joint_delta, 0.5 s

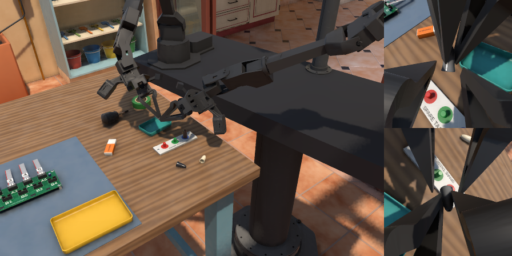R joints 28 21 107 54 43 21, 419 -152 81, 3 64 -76, 51 65 57, 10. L joints 65 48 69 -63 18 -135, 407 -129 72, 59 -59 -55, -81 -44 -39, 27. Camera 898 479 575, -57 -59 -57, -70 71 -4

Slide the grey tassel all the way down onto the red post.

R500500500499500500490 L502499507490499510500
